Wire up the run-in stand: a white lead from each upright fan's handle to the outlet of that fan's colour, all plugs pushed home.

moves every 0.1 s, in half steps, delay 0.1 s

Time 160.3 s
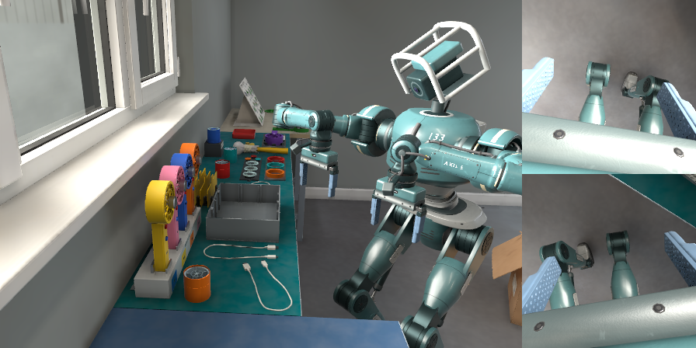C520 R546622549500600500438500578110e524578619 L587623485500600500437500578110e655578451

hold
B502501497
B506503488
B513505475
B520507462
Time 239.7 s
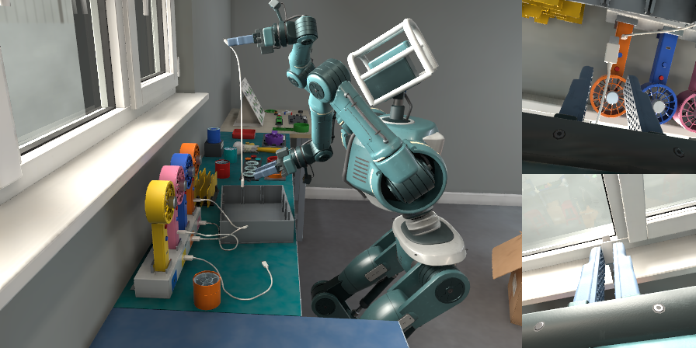C520 R477514559402517508508500600011e537540620 L499612557409541507492500400034e543532505

hold
hold
L498502500
L488508501502496502500e480518498
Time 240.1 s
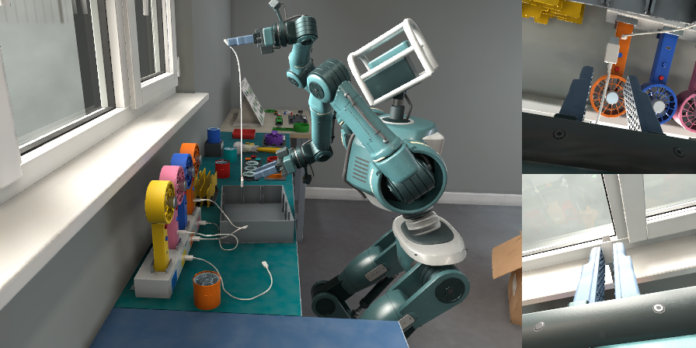C520 R477514559402517508508500600011e537540620 L499612557409541507492500400034e543532505

L478516502504492502500e461536495
L468524501504490502500e453546496
L462526501504490504500e458548498
L466522501e472536498
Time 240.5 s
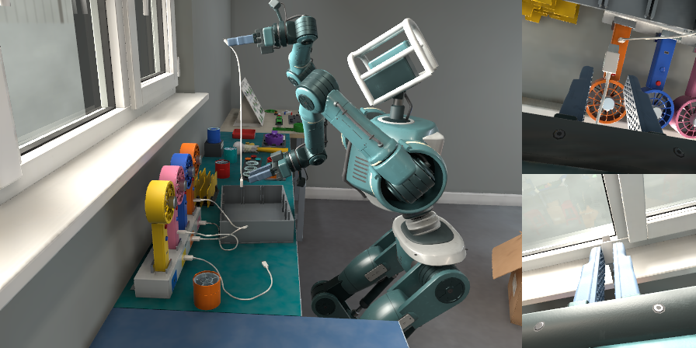C520 R477514559402517508508500600011e537540620 L492616558408539502499503400034e534541504

L474514500e484520497
L480506500500498500500e488514495
L486506499e487516493
L492504501e491512493
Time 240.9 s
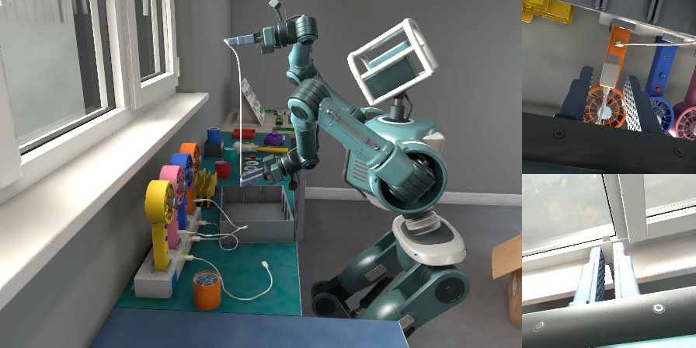C520 R477514559402517508508500600011e537540620 L488619558408539501501503400034e531545503

hold
hold
hold
hold
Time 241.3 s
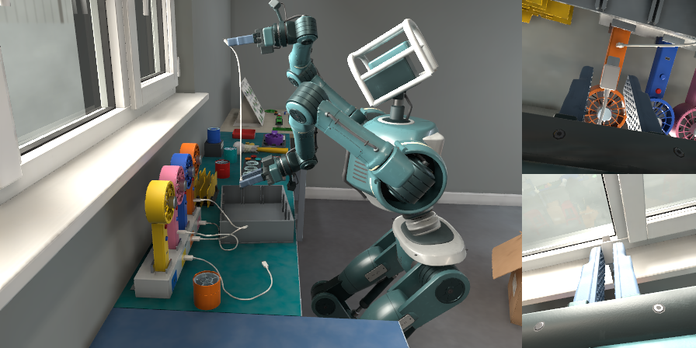C520 R477514559402517508508500600011e537540620 L487619558408539501501503400034e530546503

L500500500500500500466
hold
hold
hold
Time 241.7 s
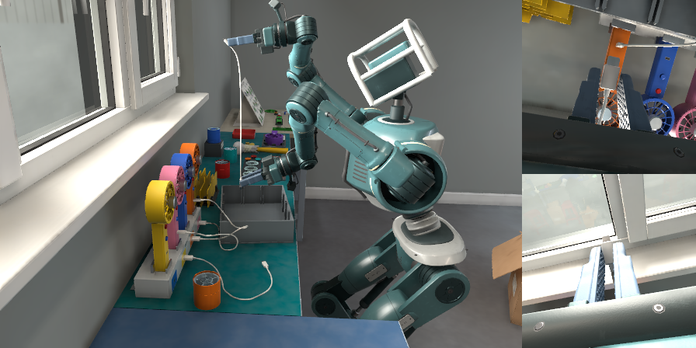C520 R477514559402517508508500600011e537540620 L487619558408539501501503400015e530546503

hold
hold
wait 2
R502512518500500498500 L506500473501500492500
R501524536500500496500e503512538 L511500445501500484500
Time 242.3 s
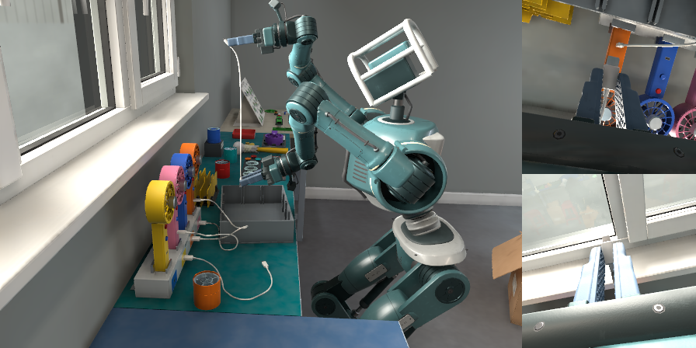C520 R477515560402517508508500600011e537541621 L488619556409541501501503400015e530545501

R500538550499500494500e505520554 L514498414500502478500
R501552558499500490500 L521494394500500474500
R502578564499500486500 L523488377500500472500
R502600564499500484500 L523484375499500470500
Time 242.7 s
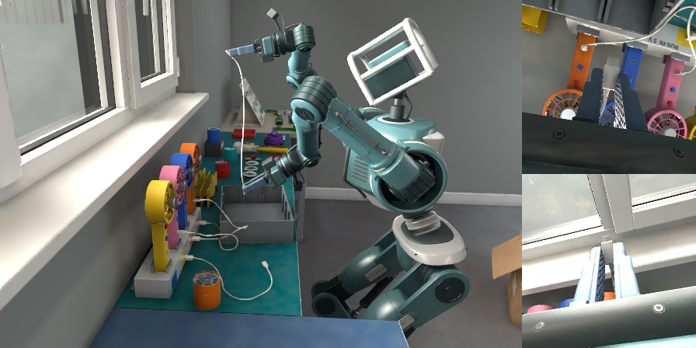C520 R478526572403524507508500600011e537548634 L492617534417556502500503400015e534539475

R501630556498500480500e506566568 L523480375499500470500
R500654544500500474500e507568560 L522476384502500472500
R498684526499500470500e500576546 L517472398502500472500e578524363
R497700506497502468500e491578529 L511472415503498470500e561552376
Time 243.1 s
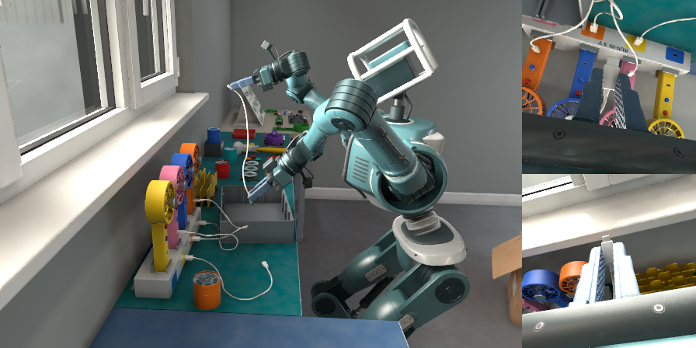C520 R478559582409540507507500600011e538563647 L496612510431572503500504400015e550539443

R485668463497500462500e464552481 L499482426525482466500e549572395
R471624424498498454500e442528433 L492490430547462460500
R465600403498498452500e436518409 L490494433554450455500
R467598403498498454500e443520405 L490494435552446451500
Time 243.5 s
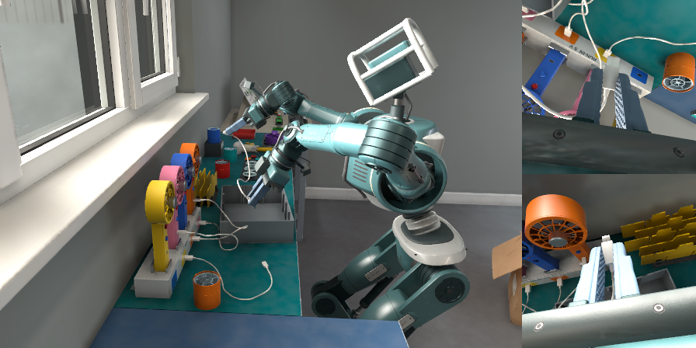C520 R473589569426567506507499600011e528571636 L496609494453587513527528408015e561553423

R470594406498498460500 L492492436546444448500
R476588406497498466500 L492492434541444446500e508546475
R484580411498498480500 L492490434535442443500e499534486
R491572417499498492500 L492492434531442441500e492514499
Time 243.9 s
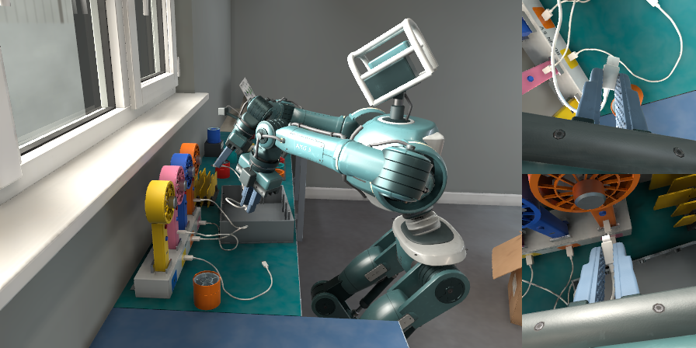C520 R468609549444583504506499600011e520577617 L494607480481594528573533440015e563562418

R495568418 L489494441523438444500
R495566418 L483498449514432449500
R493566422 L475508464504424459500e477504510
R488562431 L468516477497418470500e481500510
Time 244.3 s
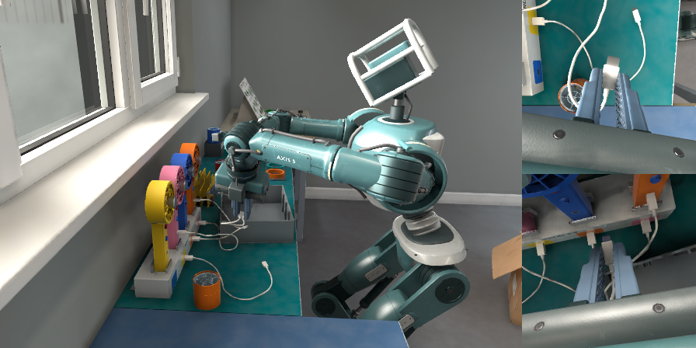C520 R467623532445583504505499600011e517584601 L490607470499593536599505488015e560563420

R474550452 L463526491490416483500e486504505
R464536475 L458528500487414493500
R461524491 L456530506490412499500
R468518499 L456530506494410503500e490502505
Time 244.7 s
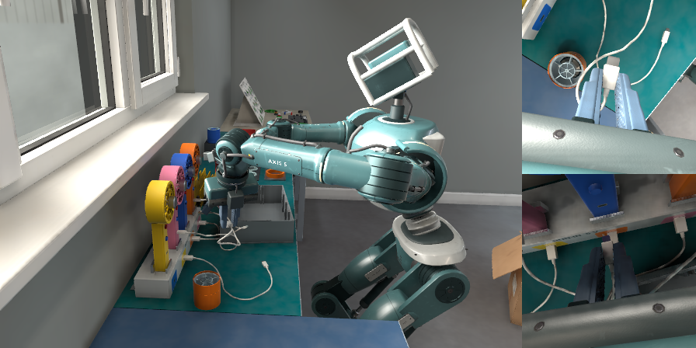C520 R460632525445583504505499600011e517588592 L482613469487596526587499549015e556563421

R476512500 L456530506499410506500
R484508499 L456532506501412510500e485506507
L455536508505412514500e481508510
L453542508509416515500
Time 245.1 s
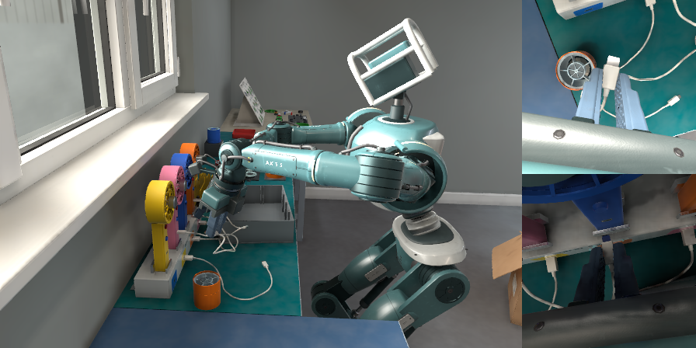C520 R456634525445583504505499600011e517590591 L472620470468594511539502592015e553564423

L454554506509434513500
L460562504507456509500
L468562501505478506500e471532511
L476552500
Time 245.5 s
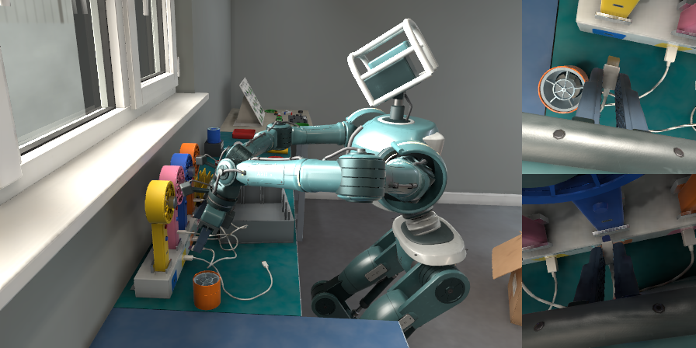C520 R457634525444583504505499600011e517589591 L463632471459591503505499600015e546567426

L484538501
L490522501
L496510500
hold
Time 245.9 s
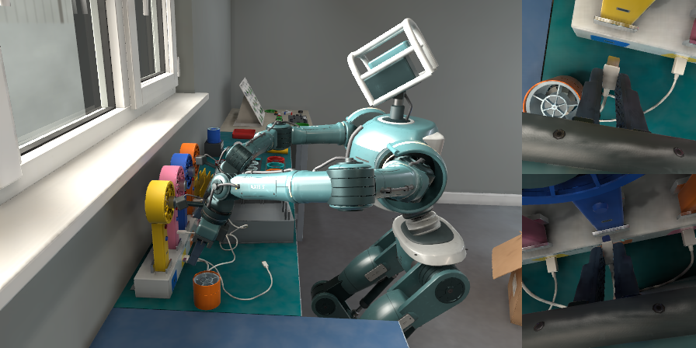C520 R457634525444583504505499600011e517589591 L461638471458591504505498600015e544570427

hold
hold
R492498505
R485496509
R483498508
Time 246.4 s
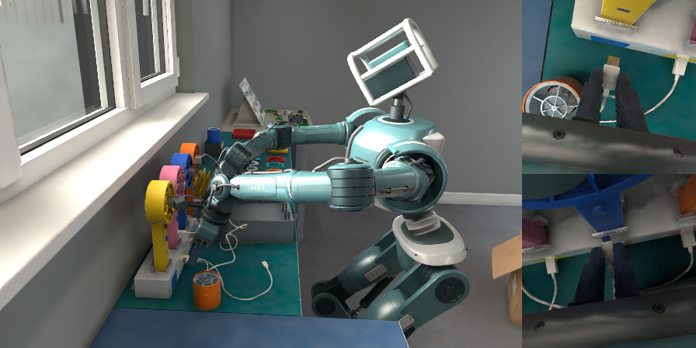C520 R455634526445583504505499600011e517589591 L461638471458591504505498600015e544570427

R488500503
R490500499
R490500499500500502500
R488500499
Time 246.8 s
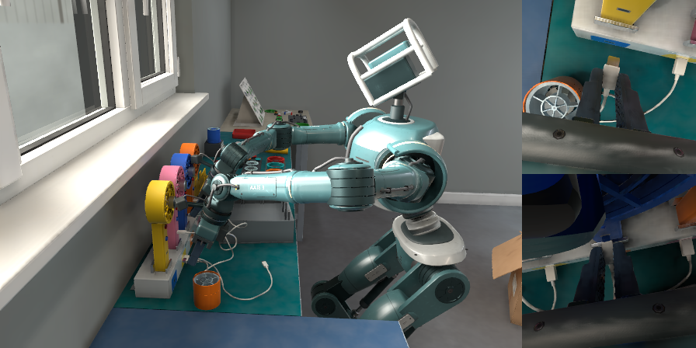C520 R453634526444583504505499600011e517589590 L461638471458591504505498600015e544570427

R486500501
R482500502
R476500502
R472500502
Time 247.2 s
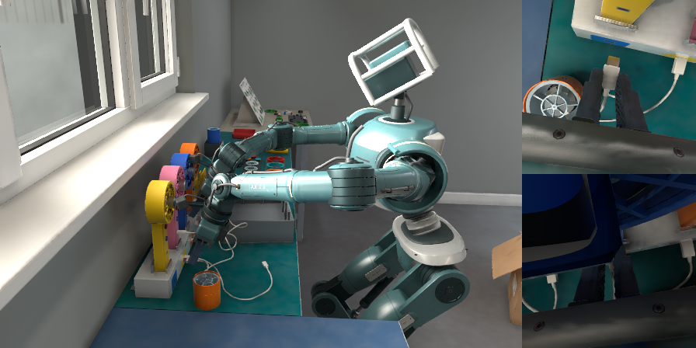C520 R452634526446584504505498600011e518589588 L461638471458591504505498600015e544570427

R472500502498500504500
hold
hold
R482500502
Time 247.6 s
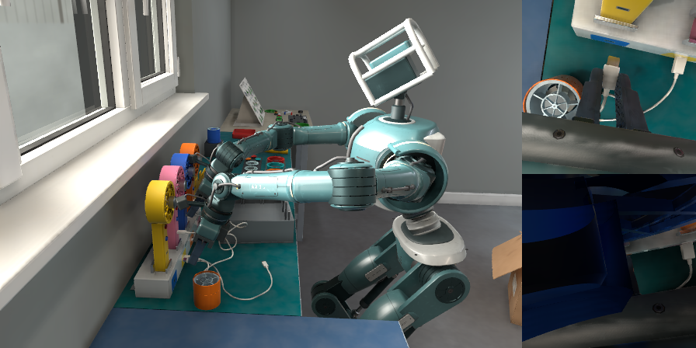C520 R451633526447585504505498600011e518589588 L461637472458591504505498600015e544570427

R490500503
R496500502
R502500502
R504500500e498492504
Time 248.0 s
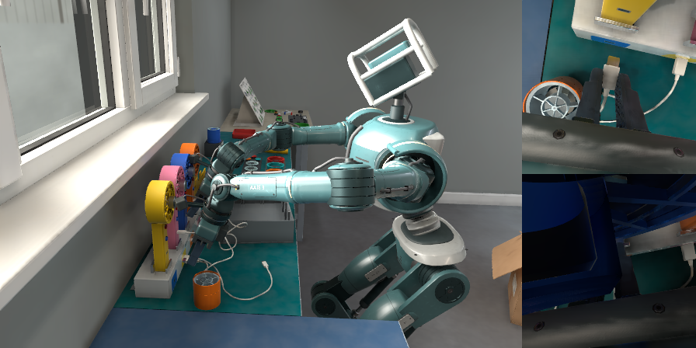C520 R451634526445583504505499600011e517590589 L461638471458591504505498600015e544570427

hold
hold
hold
L497522506498498500500
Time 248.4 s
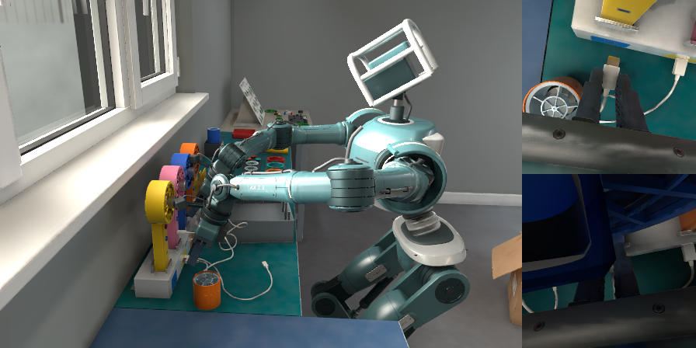C520 R451634526444583504505499600011e517589590 L461638471458591504505498600015e544571427

L491544511
L489556513
L489552511
L488542495e487512509
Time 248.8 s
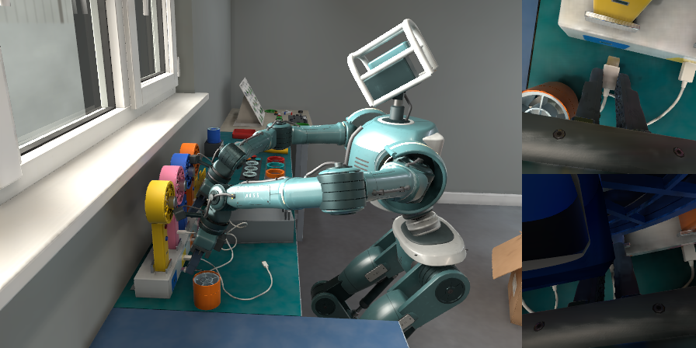C520 R451634526444583504505499600011e517589590 L458648474459591502504499600015e540575430

L488528483
L493514485
L495504492
L494498499
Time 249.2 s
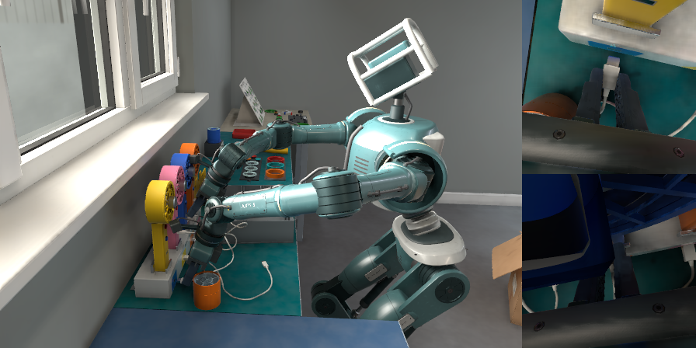C520 R451634526444583504505499600011e517589590 L456652471458591503504499600015e539576431

L492498501
L490500501
L490500501
L488500501
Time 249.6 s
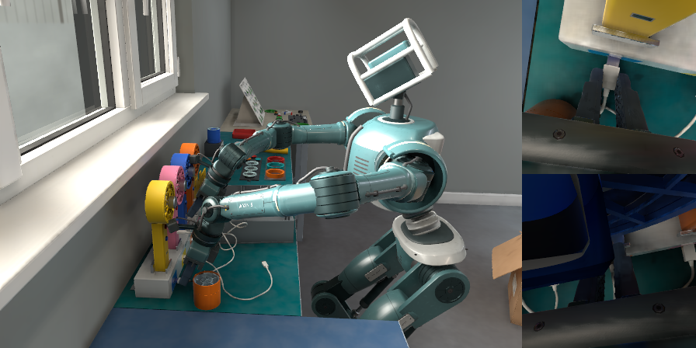C520 R451634526444583504505499600011e517589590 L455652471459591503504499600015e538576432

L484500501
L480500502
L476500500
L472500500
